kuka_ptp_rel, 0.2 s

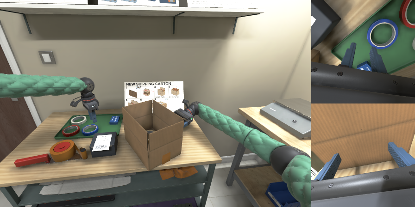R joints 67 30 -68 66 146 -93 90, 862 -80 98, -56 80 -20, 82 57 0, 108. L joints 112 48 -122 88 106 -75 -12, 871 385 117, -1 -1 -100, 72 70 -1, 32. Torso joints 603. Base. Camera 158 4 573, 90 1 -44, 2 -100 0

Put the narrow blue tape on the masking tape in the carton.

R: PTP_REL {A1 0.03, A2 0.07, A3 0.04, A4 0.08, A5 0.05, A6 -0.01, A7 0.05}
L: PTP_REL {A1 -0.69, A2 0.43, A3 -1.33, A4 -1.20, A5 0.07, A6 1.55, A7 -1.35}
SET_torso({t1 -1.0})
